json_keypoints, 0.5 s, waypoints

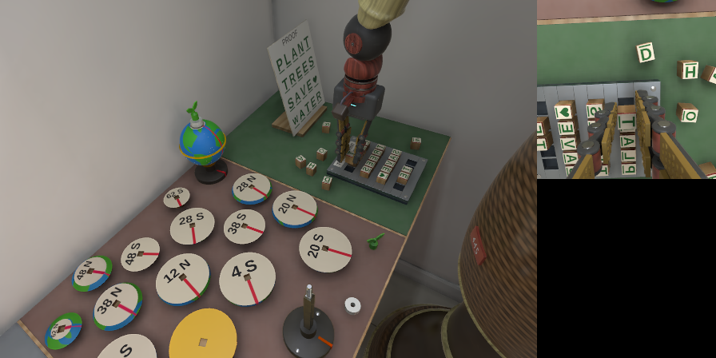R 411 -255 79, 0 0 -100, 93 -37 0, 21. Base. Camera 438 338 602, 21 -66 -72, -97 -21 -8
{"arm": {"points": [410.6, -255.5, 199.3, 392.0, -247.8, 79.2, 430.1, -262.9, 79.4]}, "base": [0.0, 0.0, 0.000]}

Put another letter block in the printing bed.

{"arm": {"points": [409.0, -254.4, 172.1, 395.3, -248.4, 51.8, 426.4, -260.5, 52.3]}, "base": [-0.1, 0.0, 0.000]}
